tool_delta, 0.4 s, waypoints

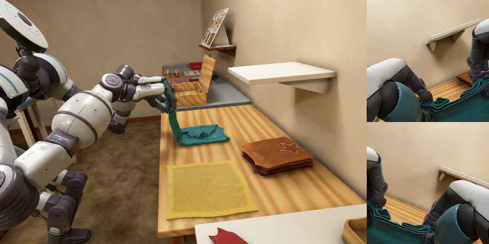R -86 308 865, 44 85 29, 87 -48 7, 0, tips 21 48 152, 29 69 154, 5 68 153. L -98 313 990, 49 84 -23, -87 48 -8, 0, tips 21 -50 153, 31 -69 154, 5 -67 153. Base. Camera 493, -3 40 92, 100 7 0

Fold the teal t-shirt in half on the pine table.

R497528519509500502500t501509497i500493498m500499499 L494472517491500497500t503476490i498515493m501504498 B500500500
